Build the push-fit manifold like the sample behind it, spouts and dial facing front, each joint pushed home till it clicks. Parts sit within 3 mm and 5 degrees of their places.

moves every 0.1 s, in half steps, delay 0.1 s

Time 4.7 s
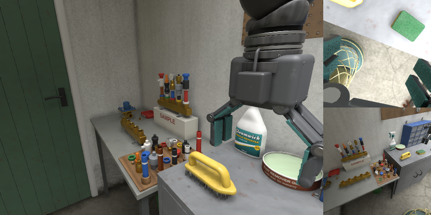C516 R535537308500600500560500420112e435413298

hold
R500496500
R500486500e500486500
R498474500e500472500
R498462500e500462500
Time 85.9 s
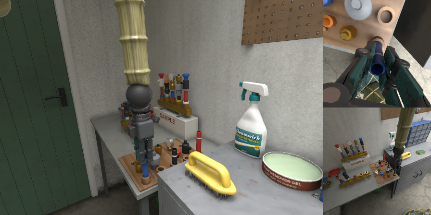C516 R480582385500600500553500415018e474406368

R485418542
R477438572
R472458593
R471472601500500500500e478502515
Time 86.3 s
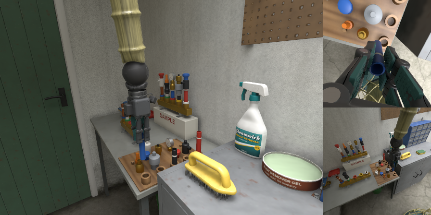C516 R478565393500600500553500415018e468394356

R471478601e483510522
R471478599e481512527
R471478601e478514529
R469478603e478516531
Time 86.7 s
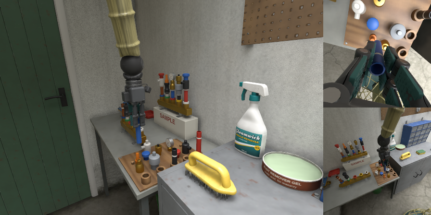C516 R471559415500600499553499415018e463395361

R469478601e480518531
R469476601e478520533
R471478601e478522533
R471478599e478524535
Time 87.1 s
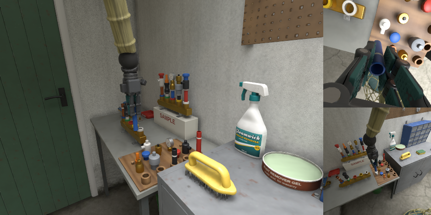C516 R464554437500600499552499415018e457399368

R471478601e479526537
R471478599e479530537
R471478599e479532537
R469478601e479536541
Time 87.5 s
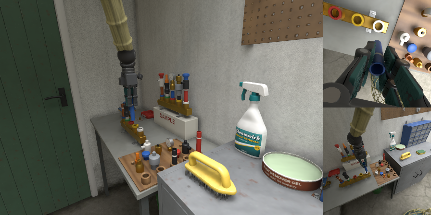C516 R458550459500600499553499415018e452405376

R469486601e478544545
R471500599e478554549
R475534584e483566555
R480562565e489570554
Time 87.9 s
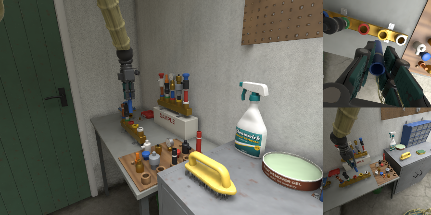C516 R452546478500600499553499415018e448415387

R489568538e495558541
R498556512
R502532500
hold
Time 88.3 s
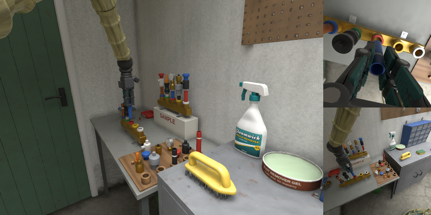C516 R448560490500600499552499415018e446428396

R500500498
hold
hold
R500498500
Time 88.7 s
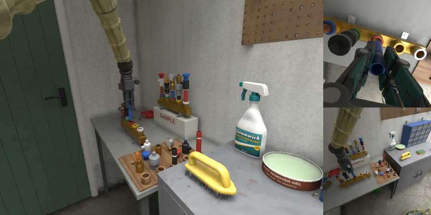C516 R449561490500600500553500415018e446428396

R500504500
R500514500
R498524500
R498526500
